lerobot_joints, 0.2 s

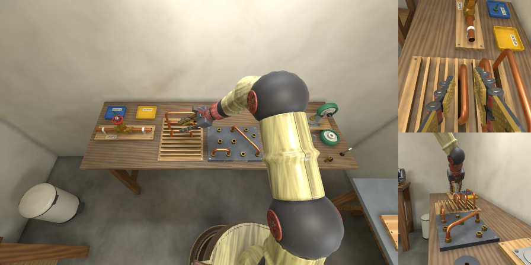R joints -23 30 27 90 75 47 32, 547 439 999, -8 73 -67, 95 26 17, 32. Torso joints 296. Camera 47 214 1774, 53 14 -84, 27 -96 0
{"j1.pos": -23.4, "j2.pos": 29.6, "j3.pos": 26.8, "j4.pos": 90.1, "j5.pos": 75.2, "j6.pos": 47.0, "j7.pos": 32.4, "grip.pos": 24, "t1.pos": 296.4}

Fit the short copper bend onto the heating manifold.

{"j1.pos": -23.8, "j2.pos": 29.9, "j3.pos": 26.9, "j4.pos": 89.8, "j5.pos": 75.6, "j6.pos": 46.8, "j7.pos": 32.2, "grip.pos": 24, "t1.pos": 296.4}
